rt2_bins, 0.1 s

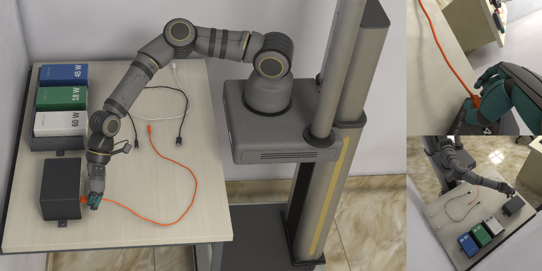R 562 265 43, 30 0 -95, -2 100 0, 15, tips 14 20 91, 14 59 91, 5 36 62. Base. Camera 413 1276 1281, -10 -71 -70, -99 9 5

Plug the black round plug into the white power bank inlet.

0 129 127 130 128 128 128 207 128 128 128 128 128 128 128 128 128 128 128 128
